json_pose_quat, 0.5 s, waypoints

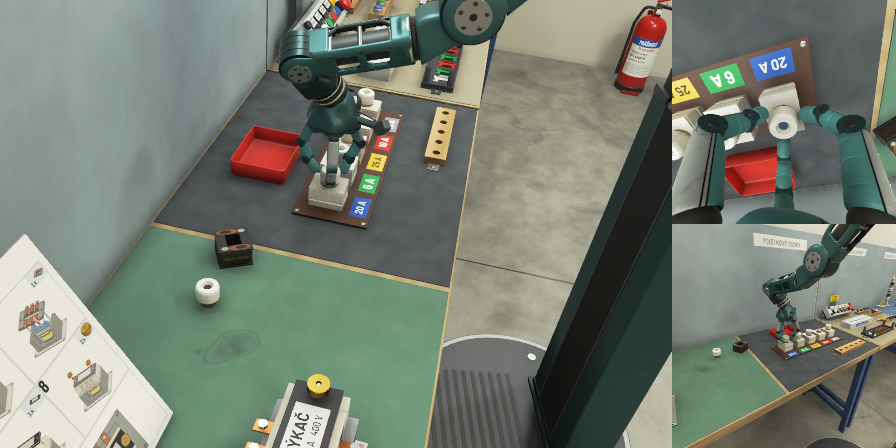R 475 -65 73, 0 1 -100, 83 55 0, 42, tips 0 -30 152, 26 15 152, -25 15 152. Base. Camera 489 932 749, -3 -78 -62, -100 -3 8
{"arm": {"position": [0.475, -0.065, 0.073], "rotation": [0.003, -0.474, -0.881, -0.002], "gripper": 0.042, "thumb": [0.000, -0.030, 0.152], "index": [0.026, 0.015, 0.152], "middle": [-0.025, 0.015, 0.152]}, "base": [0.000, 0.000, 0.000]}

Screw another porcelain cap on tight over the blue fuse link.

{"arm": {"position": [0.475, -0.064, 0.073], "rotation": [0.001, 0.059, -0.998, -0.003], "gripper": 0.043, "thumb": [0.000, -0.030, 0.153], "index": [0.025, 0.015, 0.153], "middle": [-0.025, 0.014, 0.152]}}
